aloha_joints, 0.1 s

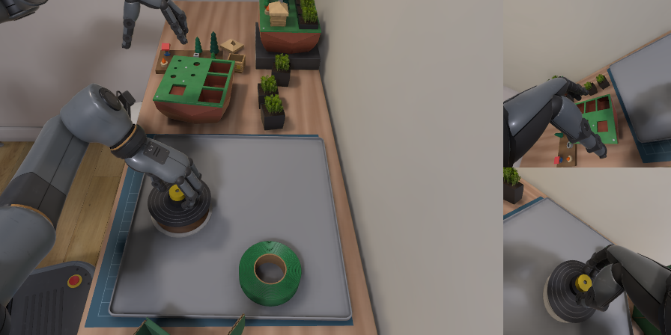R joints 84 55 -87 122 54 -90 116, 552 -79 83, -1 0 -100, 88 -47 -1, 43, tips 16 17 123, 26 77 125, 6 77 124, -15 76 121. L joints 53 64 -27 122 61 -97 55, 571 197 251, 0 0 -100, -100 0 0, 96, tips 17 13 122, 29 -106 123, 6 -107 125, -18 -107 121. Torso joints 553. Camera 565 -545 670, 19 62 -76, 96 -28 2
[0.930, 1.118, -0.472, 2.131, 1.065, -1.685, 0.964, 1.00, 0.017, 0.013, 0.122, 0.029, -0.106, 0.123, 0.006, -0.107, 0.125, -0.018, -0.107, 0.121, 1.471, 0.960, -1.523, 2.127, 0.946, -1.573, 2.028, 0.45, 0.016, 0.017, 0.123, 0.026, 0.077, 0.125, 0.006, 0.077, 0.124, -0.015, 0.076, 0.121, 0.553]

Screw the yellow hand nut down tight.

[0.931, 1.118, -0.473, 2.131, 1.064, -1.685, 0.963, 1.00, 0.017, 0.013, 0.122, 0.029, -0.106, 0.123, 0.006, -0.107, 0.125, -0.018, -0.107, 0.121, 1.424, 1.115, -1.525, 2.203, 0.849, -1.249, 1.619, 0.45, 0.016, 0.017, 0.123, 0.026, 0.077, 0.125, 0.006, 0.077, 0.124, -0.015, 0.076, 0.120, 0.553]
